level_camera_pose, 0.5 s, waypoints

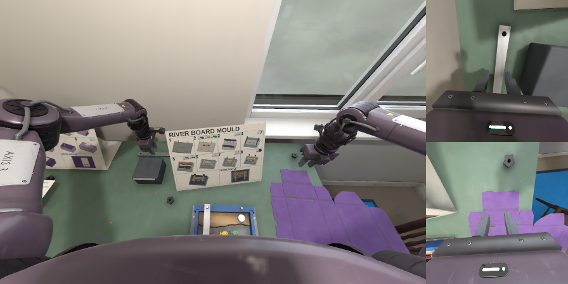R 409 556 305, 0 100 0, 100 0 -3, 32. L -326 643 444, 0 100 0, -1 0 -100, 35. Base. Head 0 52. Camera 690, 0 79 61, 100 0 0
R602639326500600500600500497032 L419661361500600500499500400035 B500500500 E500500

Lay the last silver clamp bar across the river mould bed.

L418664359500600500498500400035
